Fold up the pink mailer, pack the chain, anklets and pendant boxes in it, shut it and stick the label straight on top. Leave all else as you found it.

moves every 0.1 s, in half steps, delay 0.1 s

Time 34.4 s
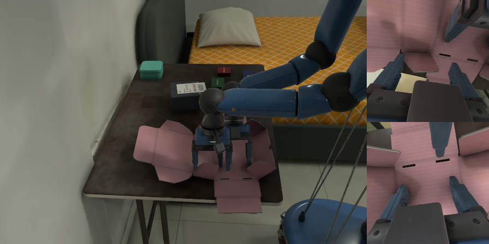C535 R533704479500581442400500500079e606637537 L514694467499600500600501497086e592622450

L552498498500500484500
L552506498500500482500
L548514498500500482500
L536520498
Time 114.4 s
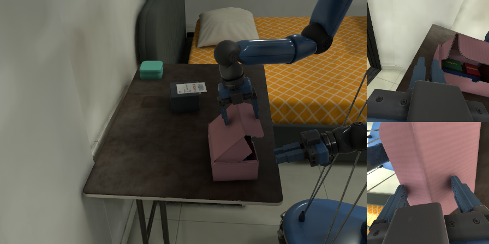C535 R539672497522598501402522500086e599620531 L558677456403523495493493600014e670621420

hold
hold
R498506504500498512494
R498512506500496524486
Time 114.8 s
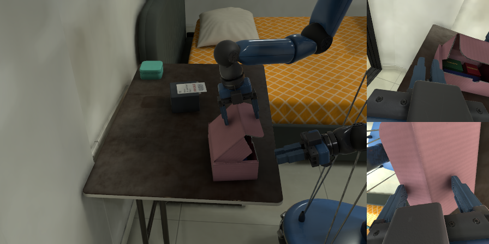C535 R539672497521598500402521500086e599620531 L558677456403523495493493600014e671621420

R500516504500496530500
R500516502498498532478
R500516502498500534500
R498516502500500536490
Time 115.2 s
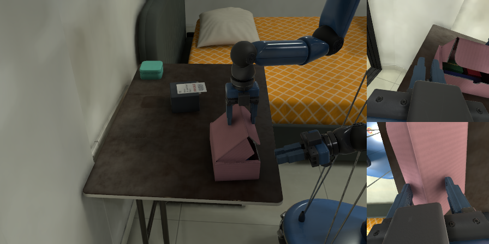C535 R539675498498600500400498498063e609623534 L558677456403523495493493600014e671621420

R494516500500500536500
R496516500500500534490
R494514500500500534500
R496512500498500532500
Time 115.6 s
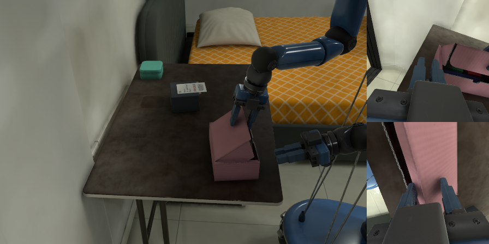C535 R538678498471596500404471498045e621626540 L558677456403523495493493600014e671621420

R498510500498500522497
R500510500500500514500
R502514500500500516500
R504518502500498520500
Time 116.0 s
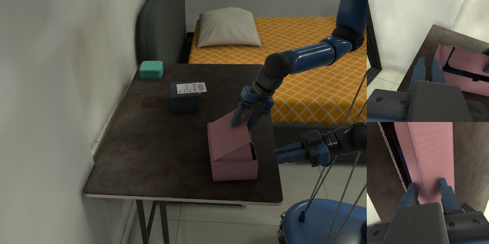C535 R538680498456590499410456498043e629626544 L558676456403523495493493600014e671621420

R508522502500500520500
R508522502500500516500
R504514500500500510500
R502506500
